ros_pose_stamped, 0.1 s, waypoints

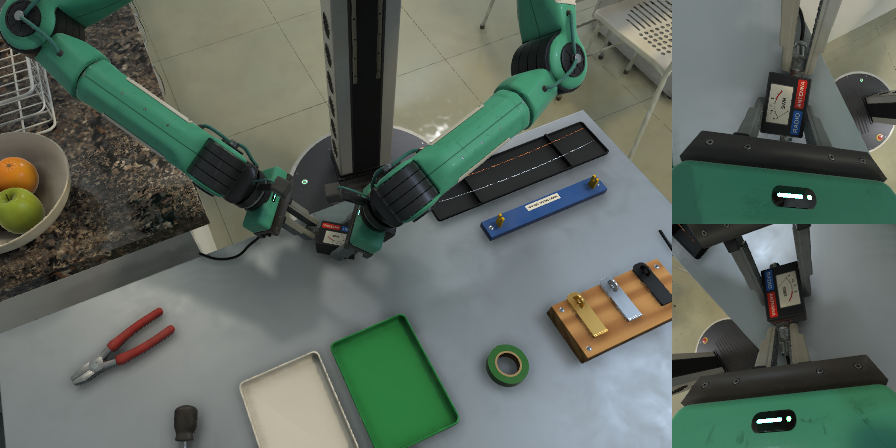R 490 -278 909, 23 58 -78, 87 -48 -10, 17. L 527 -226 900, -24 -44 -87, -88 48 0, 49. Camera 1005 -329 1740, -52 10 -85, 26 96 -4
right_pose: {position: {x: 0.4898, y: -0.2782, z: 0.9089}, orientation: {x: -0.821, y: -0.465, z: -0.258, w: 0.208}}
right_gripper: {position: 0.0169}
left_pose: {position: {x: 0.5267, y: -0.2256, z: 0.9002}, orientation: {x: 0.491, y: -0.831, z: 0.132, w: 0.224}}
left_gripper: {position: 0.0495}

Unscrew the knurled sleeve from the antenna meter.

right_pose: {position: {x: 0.4853, y: -0.2770, z: 0.9067}, orientation: {x: -0.784, y: -0.516, z: -0.340, w: 0.063}}
right_gripper: {position: 0.0000}
left_pose: {position: {x: 0.5273, y: -0.2251, z: 0.9004}, orientation: {x: 0.497, y: -0.828, z: 0.134, w: 0.222}}
left_gripper: {position: 0.0395}
